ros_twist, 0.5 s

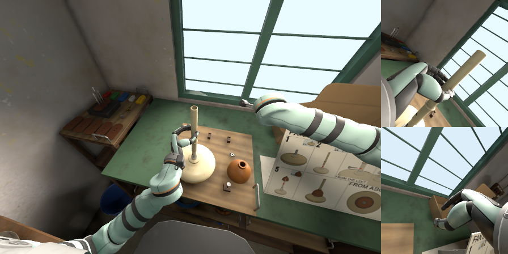R 558 -209 263, 35 -3 -94, 71 -65 28, 15, tips 13 20 104, 13 58 105, 5 36 63. L 429 56 274, 75 -67 -1, -67 -75 0, 17, tips 13 -24 104, 18 -54 105, 3 -54 105. Base. Camera 114 12 639, 67 11 -74, 16 -99 -1

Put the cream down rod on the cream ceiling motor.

right_twist: {linear: {x: 0.000, y: 0.000, z: 0.000}, angular: {x: 0.00, y: 0.00, z: 0.00}}
right_gripper: {position: 0.014}
right_thumb: {thumb_x: 0.000, thumb_y: 0.000, thumb_z: 0.000}
right_index: {index_x: 0.000, index_y: 0.000, index_z: 0.000}
right_middle: {middle_x: 0.000, middle_y: 0.000, middle_z: 0.000}
left_twist: {linear: {x: 0.001, y: 0.000, z: -0.025}, angular: {x: 0.01, y: 0.02, z: 0.03}}
left_gripper: {position: 0.002}
left_thumb: {thumb_x: 0.000, thumb_y: 0.000, thumb_z: 0.000}
left_index: {index_x: 0.000, index_y: 0.000, index_z: 0.000}
left_middle: {middle_x: 0.000, middle_y: 0.000, middle_z: 0.000}
cmd_vel: {linear: {x: 0.000, y: 0.000}, angular: {z: 0.000}}
